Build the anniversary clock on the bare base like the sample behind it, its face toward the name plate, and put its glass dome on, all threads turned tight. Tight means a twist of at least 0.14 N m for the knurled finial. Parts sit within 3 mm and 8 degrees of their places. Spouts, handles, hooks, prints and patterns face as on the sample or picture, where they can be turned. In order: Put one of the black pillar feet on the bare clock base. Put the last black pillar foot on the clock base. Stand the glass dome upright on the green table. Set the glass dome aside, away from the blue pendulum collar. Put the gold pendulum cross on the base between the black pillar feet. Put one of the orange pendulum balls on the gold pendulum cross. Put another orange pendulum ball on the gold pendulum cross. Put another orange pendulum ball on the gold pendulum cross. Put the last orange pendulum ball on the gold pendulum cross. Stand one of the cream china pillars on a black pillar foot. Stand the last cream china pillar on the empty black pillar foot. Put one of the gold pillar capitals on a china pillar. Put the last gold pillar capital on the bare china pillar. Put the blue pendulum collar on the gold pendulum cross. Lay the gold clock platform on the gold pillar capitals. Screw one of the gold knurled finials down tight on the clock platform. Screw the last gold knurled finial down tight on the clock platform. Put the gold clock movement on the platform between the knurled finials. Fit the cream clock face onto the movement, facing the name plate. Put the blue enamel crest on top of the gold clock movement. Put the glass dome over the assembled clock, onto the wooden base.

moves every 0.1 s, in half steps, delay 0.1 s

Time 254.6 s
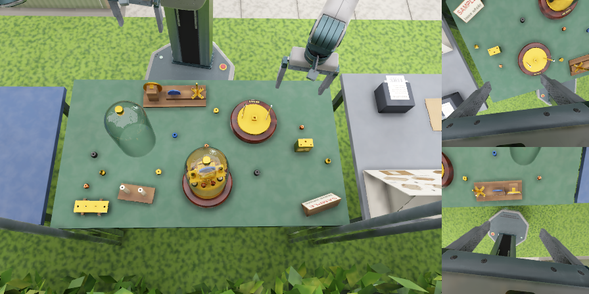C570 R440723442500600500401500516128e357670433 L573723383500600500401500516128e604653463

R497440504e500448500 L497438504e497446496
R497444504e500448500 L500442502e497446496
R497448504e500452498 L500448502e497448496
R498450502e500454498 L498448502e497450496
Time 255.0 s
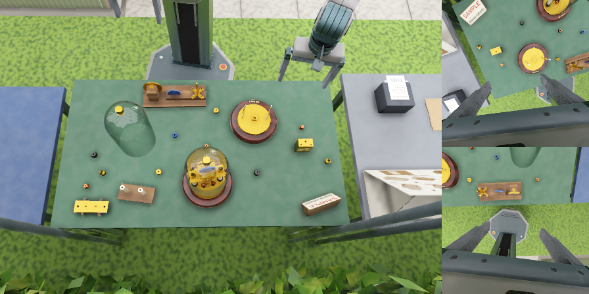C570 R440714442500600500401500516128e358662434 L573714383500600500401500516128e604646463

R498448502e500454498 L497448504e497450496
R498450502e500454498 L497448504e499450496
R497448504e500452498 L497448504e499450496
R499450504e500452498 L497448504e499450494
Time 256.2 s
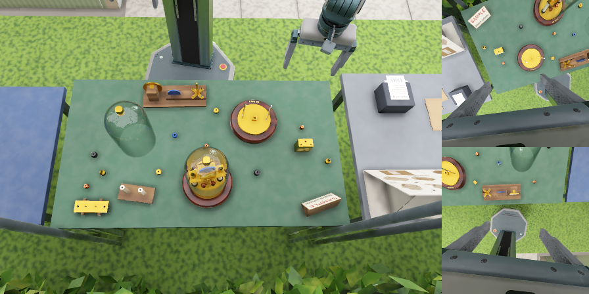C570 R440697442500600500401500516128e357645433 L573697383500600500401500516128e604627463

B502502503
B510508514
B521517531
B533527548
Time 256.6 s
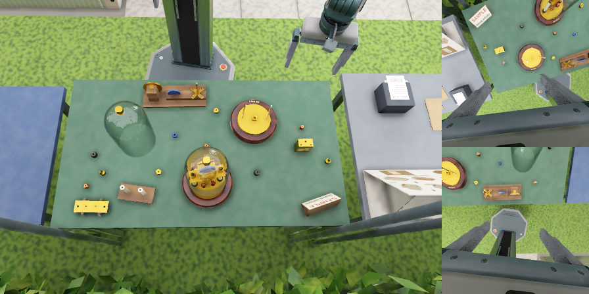C570 R442697441500600500401500514128e360644430 L575696384500600500401500514128e606627463

B541534559
B544538564
B542537562
B536531554
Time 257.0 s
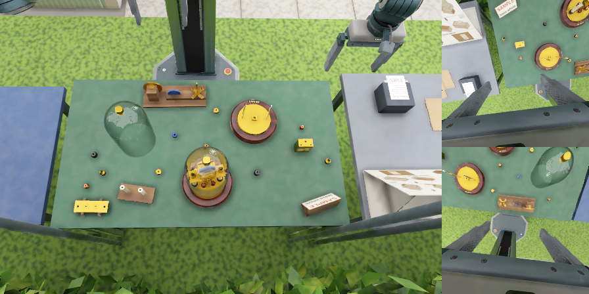C570 R468697419500600501400500499128e388645397 L609698384500600501400500498128e626627469

B527522541
B515512524
hold
hold
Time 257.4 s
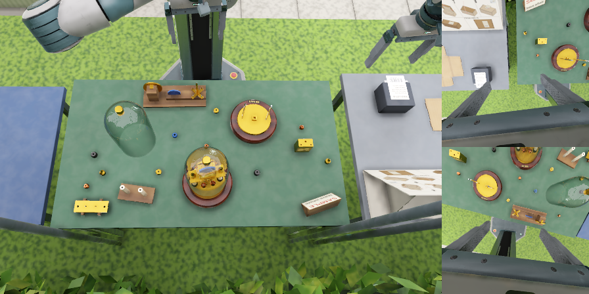C570 R491697408499600500401499486128e413644375 L635697391499600500401499486128e641627477

hold
hold
hold
hold
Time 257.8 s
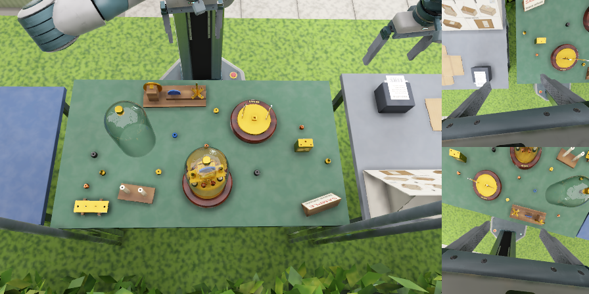C570 R488697409500600500401500486128e413644375 L632696392500600500401500486128e640627477

hold
hold
hold
hold
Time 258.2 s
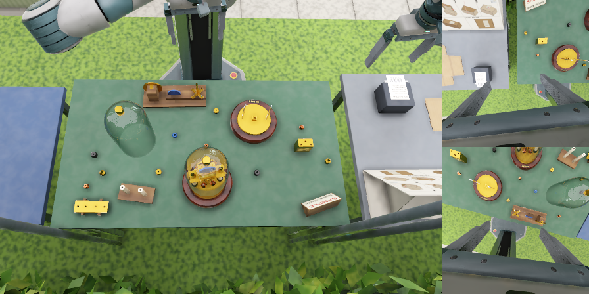C570 R490697408500600500401500486128e413644375 L634697391500600500401500486128e640627476

hold
hold
hold
L498496504
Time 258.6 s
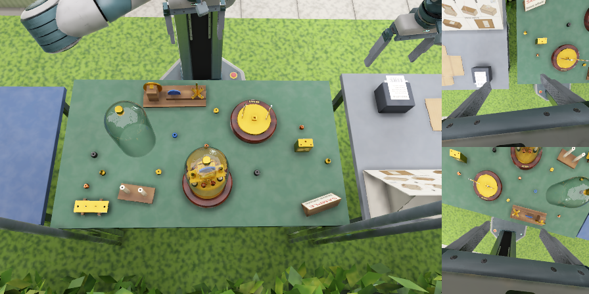C570 R490697408500600500401500486128e413644375 L634697391500600500401500486128e640627476

L499494506
L502494510500498500500
L505494513
L509494515499496502500
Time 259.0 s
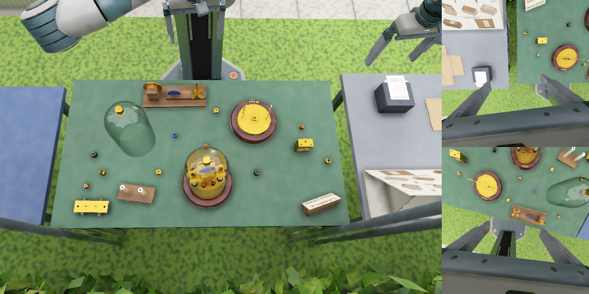C570 R490697408500600500401500486128e413644375 L634697392500600500401500486128e641628477

L509492518497496501500e502500514
L512490521497494501500e501498518
L512490526499494502500e502500521
L513490528499492502500e505504522
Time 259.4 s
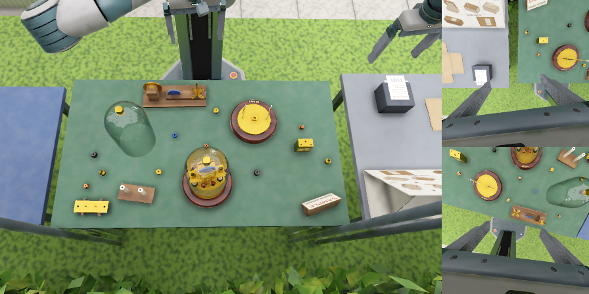C570 R490697408500600500401500486128e413644375 L636696394499600499401499483128e641628480

L517492530498492504500e506506525
L518492533498492504500e507508528
L519492535498492504500e506510529
L518492537498492504500e507512532
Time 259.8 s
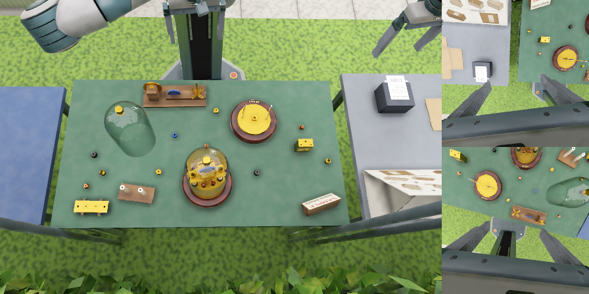C570 R490697408500600500401500486128e413644375 L640695399497600498402497478128e642629486

L517494539497492505500e508514535
L516496541499492506500e508516535
L518498542498490508500e510520535
L517500543498490508500e509522537
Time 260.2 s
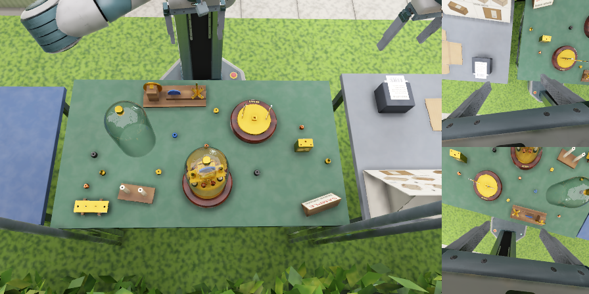C570 R490697408500600500401500486128e413644375 L643694405494600496404493474128e644632493

L516502542498492508500e509524537
L511506543498492508500e509526537
L509508542498492510500e512532536
L507510541498492510500e512534536
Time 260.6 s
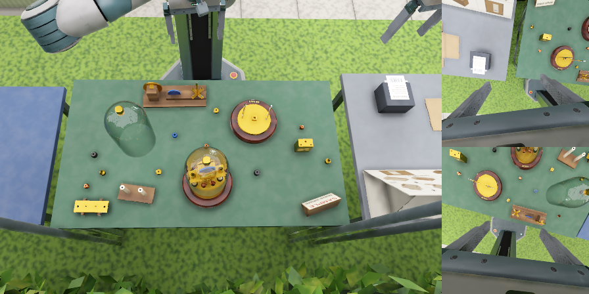C570 R490697408500600500401500486128e413645375 L646695412488599494406487469128e646637501

L506512540499494513500
L503514537499494513500
L499516535498496514500
L495518531499496513500e513548524
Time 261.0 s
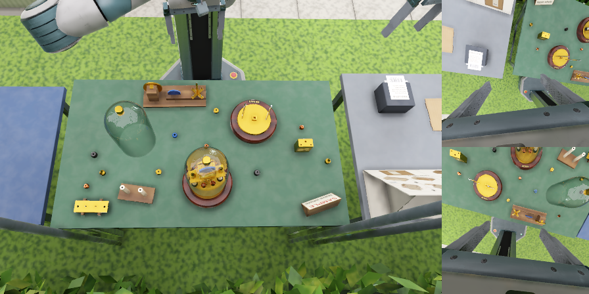C570 R490697408500600500401500486128e413644375 L648697419481598492409480465128e648644508

L491520529498498514500e513550519
L489520524500498515500e513550515
L485522522500500515500e513550510
L482522516500502515500e515556507
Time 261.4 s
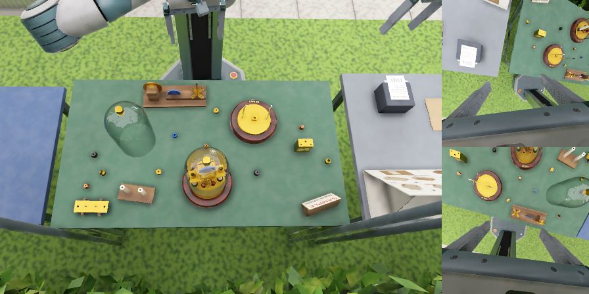C570 R490697408500600500401500486128e413645375 L647701424473596490412471463128e650652513

L479522512498504514500e514558502
L476520509498504514500e515558496
L473518505499506513500e515560491
L471518500499508513500e515556483
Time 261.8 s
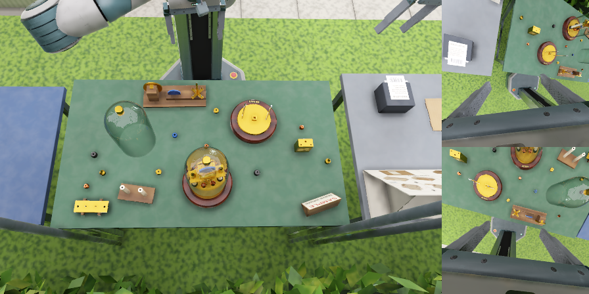C570 R490697408500600500401500486128e413645375 L644705426464593489414462465128e652661515

L469516496499508513500e514554480
L468514494499510511500e513552477
L467512489499510511500e512544470
L466512487500512509500e511542466
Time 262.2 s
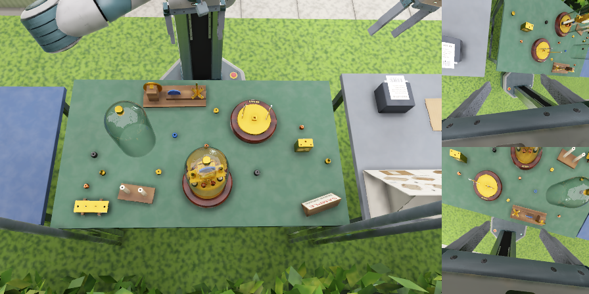C570 R490697408500600500401500486128e413644375 L640709425456589490416455469128e654671513

L468510483501512507500e511540461
L469506481499512506500e511536463
L470504479500512504500e509530458
L471502478499512502500e509524458
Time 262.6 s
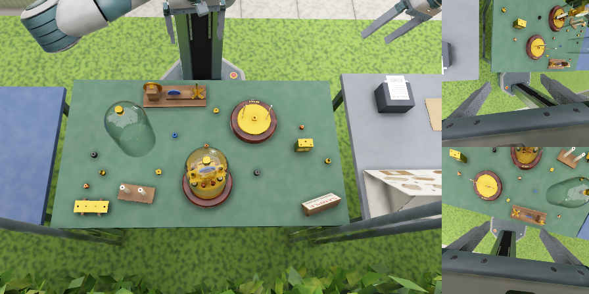C570 R490697408500600500401500486128e413644375 L634711422451587494416451476128e656677507

L470500475500512500500
L472498476501512498500
L472496476501512498500
Re504502500 L474494475500512496500e502506453
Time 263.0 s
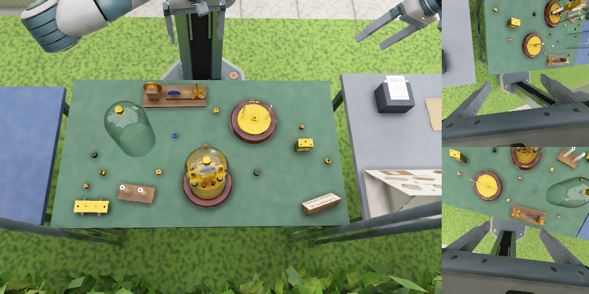C570 R490697408500600500401500486128e413645375 L630711418450587498415451482128e657681499

L477492474501510494500e500500452
L480490473500510491500e499492451
Re503502499 L481490469501510489500e499486449
L487492470501506487500e499486455
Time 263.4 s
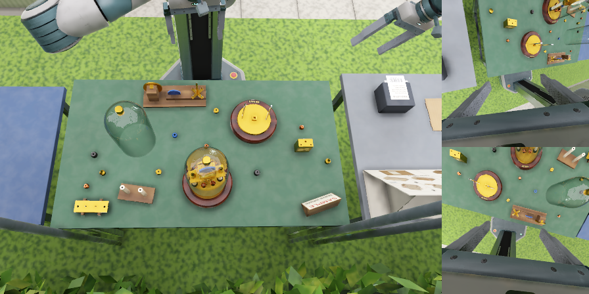C570 R490697408500600500401500486128e413644375 L626711413453588501413453487128e658681491

L492490470500504487500e497482454
L495490469500504485500e496478456
L499490469499502482500e496478456
L504490469500502480500e495476458
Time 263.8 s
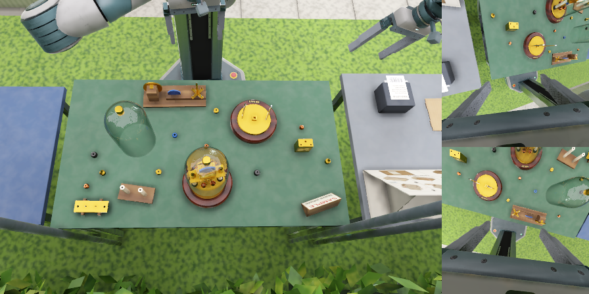C570 R490697408500600500401500486128e413644375 L624710407460592503409460490128e657678484

L508490468498500479500e494472464
L510490469498500479500e494470466
L511488472498498479500e493470468
L510486474498498479500e492468470
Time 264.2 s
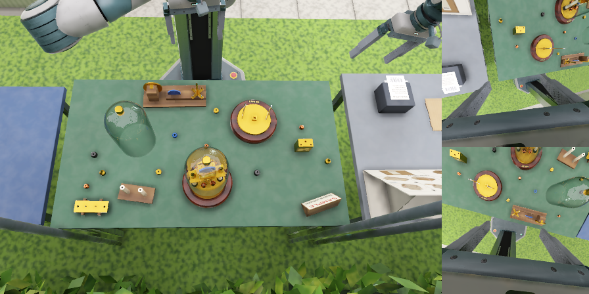C570 R490697408500600500401500486128e413644375 L626708401471596504405472491128e656674478

L514484475498496479500e492468474
L513482477498496481500e492470474
L514482480498496481500e492472479
L513484482497498483500e492474479
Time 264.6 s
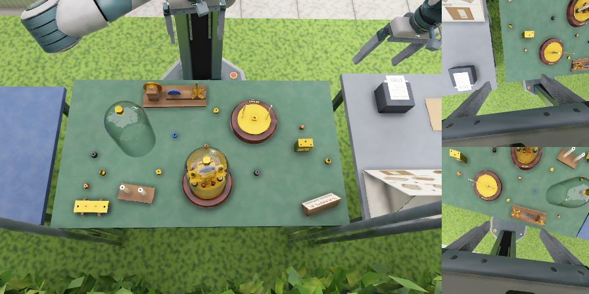C570 R490697408500600500401500486128e413644375 L629706396483598503402483489128e655668473

L513484486498498486500e492476483
L512484488498498486500e493478486
L510484489499498488500e493478486
L509484491499498488500e494482489
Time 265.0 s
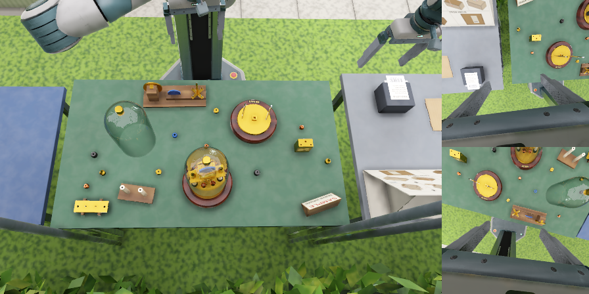C570 R490697408500600500401500486128e413644375 L631704393492600501401492488128e654664471

L508488493498498490500e494484489
L504488495499498493500e495488491
L503490497498498495500e496490494
hold
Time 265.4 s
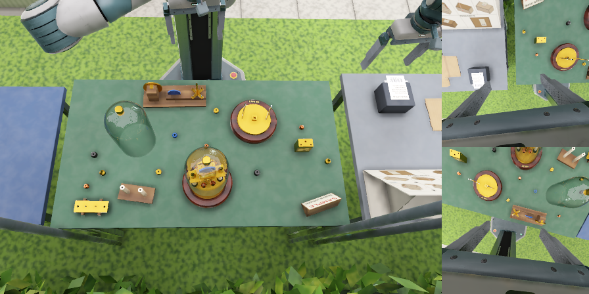C570 R490697408500600500401500486128e413644375 L633702391498600500401498487128e653661470

hold
L499496502
L497498501501500498500
hold
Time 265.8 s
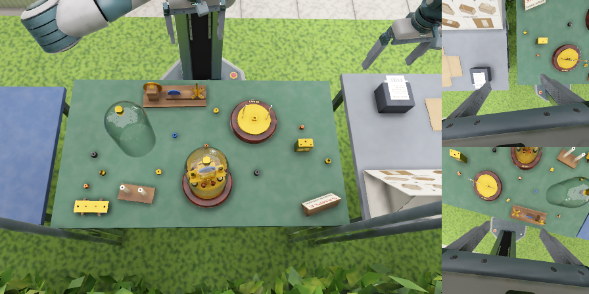C570 R490697408500600500401500486128e413644375 L634701391499600500401499486128e653661470

L497498503
hold
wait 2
L496494505
hold
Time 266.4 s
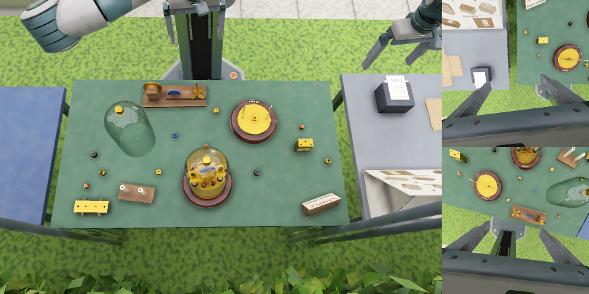C570 R490697408500600500401500486128e413644375 L634701391500600500401500486128e653660469

hold
hold
hold
E490507
E472521
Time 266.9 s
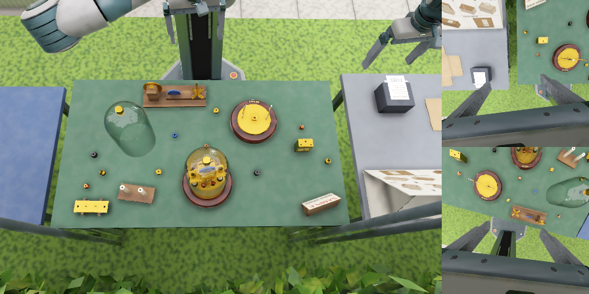C570 R490697408500600500401500486128e413644375 L633701391500600500401500486128e653660469

E457533
E458532
hold
hold
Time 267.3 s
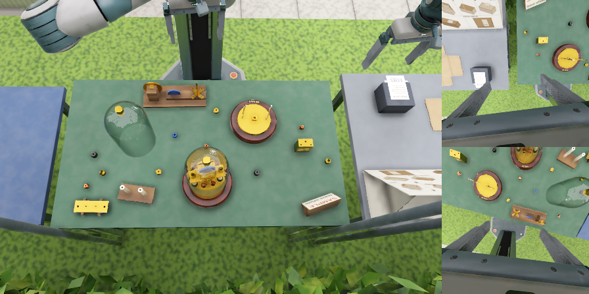C570 R490697408500600500401500486128e413644375 L633701391500600500401500486128e653660469

hold
hold
hold
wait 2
R485494496 L486506497
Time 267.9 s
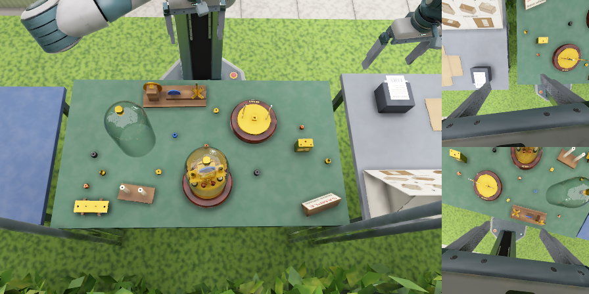C570 R490697408500600500401500486128e413644375 L633701391500600500401500486128e653660469

R471492491500502500500 L474518487
R448498478 L452538471
R431508470500504500500 L434554458
R421518463500504500500 L418568448500498500500
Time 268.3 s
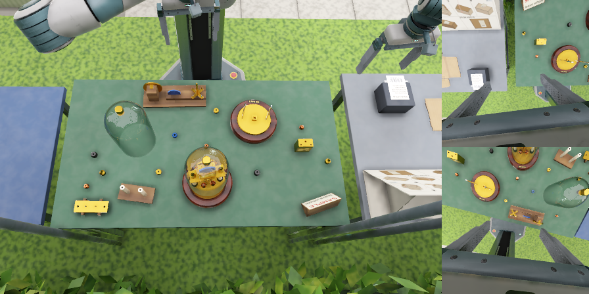C570 R484697406500600500401500487128e409646376 L629705388500600500401500486128e652660467

R419522463500504500500e409540516 L413576445e482498435
R419524463500506500500e410540520 L411578444e477498430
R419526463500506500460e408538528 L413578445498498501460e474500425
R411530461500508502460e396528543 L411578444498498501460e471504418
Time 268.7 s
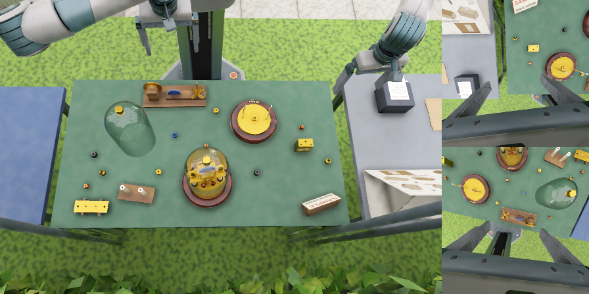C570 R470701398500600500400500490128e393652378 L614719378500600501401501485124e649660456

R400534454498508500460e387530554 L412578442498498501460e464508416
R391536449498510500500e386542559 L410578442498498500460
R385540448500510500500e391556561 L410578442498498500470
R384542445500510502460e401556563 L412578442
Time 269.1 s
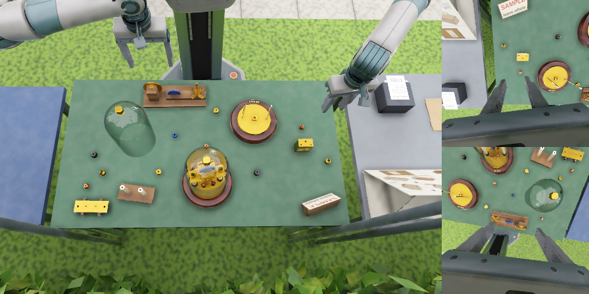C570 R453707390501600500400501495091e373659387 L598733367500600501401500483044e643661442

R384542443500510502460 L414578443498498501500
R386540444498512501479 L414578443
R388538444498512501500 L414578443498496501500
R389540441498512501500 L414578443
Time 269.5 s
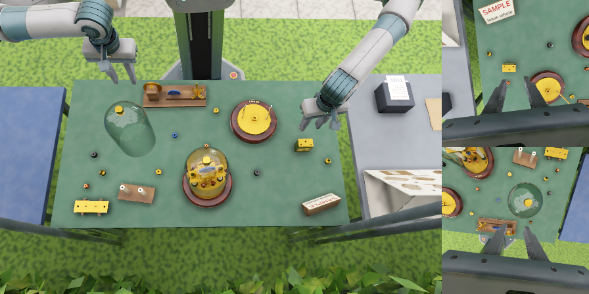C570 R433715380500600501400500502044e355669399 L583748357500600500402500482044e634665426

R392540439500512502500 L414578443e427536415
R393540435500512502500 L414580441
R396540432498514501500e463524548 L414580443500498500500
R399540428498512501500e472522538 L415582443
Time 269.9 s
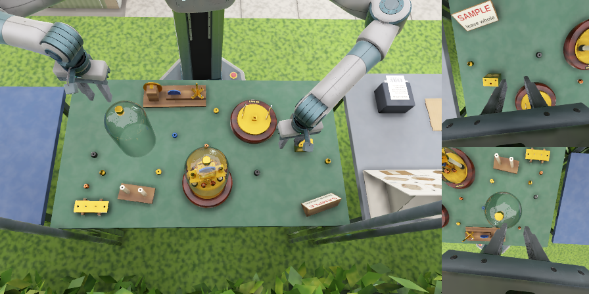C570 R413722368500600501400500509044e345676410 L567762346500600500402500481044e622671411

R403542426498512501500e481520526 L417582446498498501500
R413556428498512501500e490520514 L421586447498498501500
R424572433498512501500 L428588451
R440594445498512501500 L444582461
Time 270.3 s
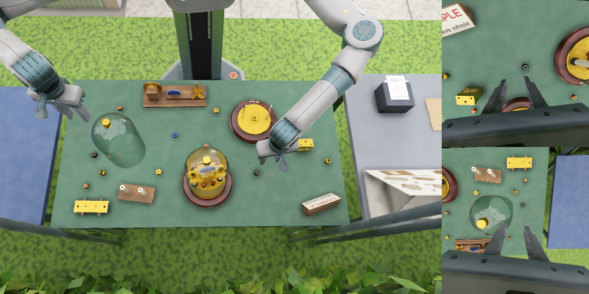C570 R396731355500600501401500517044e340680417 L553777336500600501402500480044e607680399

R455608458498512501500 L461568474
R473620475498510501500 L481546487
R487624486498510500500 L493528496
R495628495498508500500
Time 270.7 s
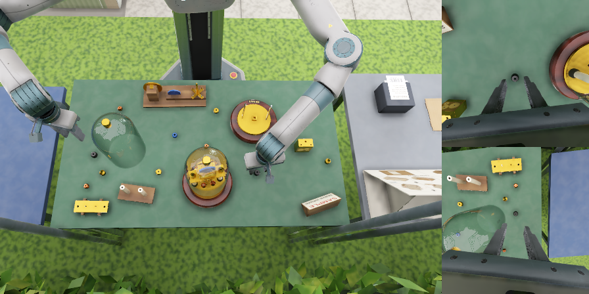C570 R388751348500600501403500523044e340686418 L546789331500600501402500479044e596690393

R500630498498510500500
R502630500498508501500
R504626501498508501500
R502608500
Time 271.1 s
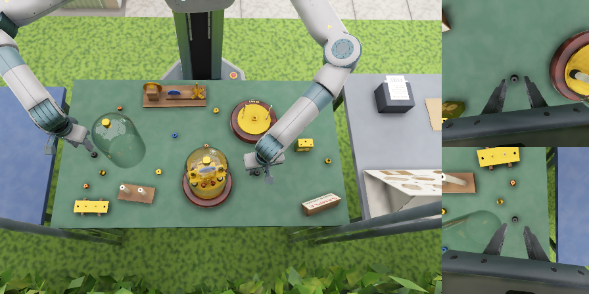C570 R387774347500600501404500529044e340693417 L545790331500600500402500479044e596691393

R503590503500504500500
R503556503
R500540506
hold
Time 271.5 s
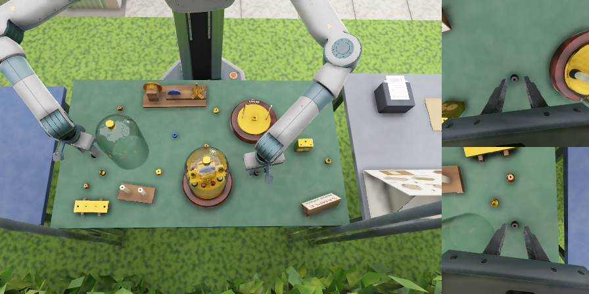C570 R387789348501600501405501531044e342699416 L545790331500600500402500479044e596691393

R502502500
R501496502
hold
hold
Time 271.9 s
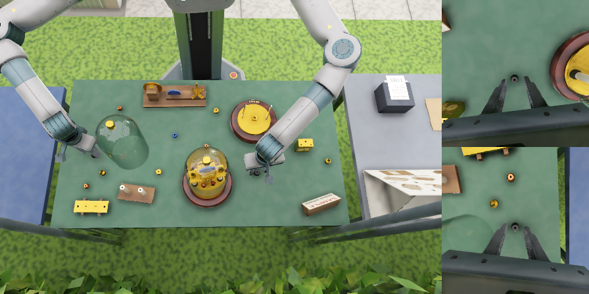C570 R387791347500600501405500531044e342700416 L546790331500600500402500479044e596691393

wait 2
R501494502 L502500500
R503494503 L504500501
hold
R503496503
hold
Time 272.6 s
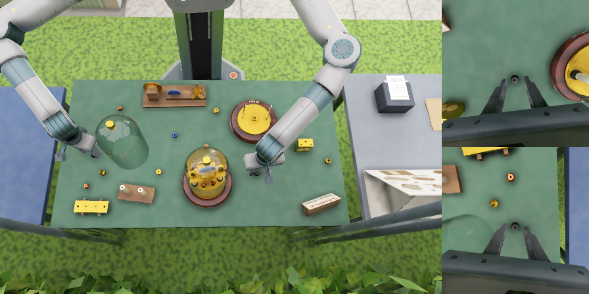C570 R388790347500600501405500531044e342700416 L546790331500600500402500479044e596691393

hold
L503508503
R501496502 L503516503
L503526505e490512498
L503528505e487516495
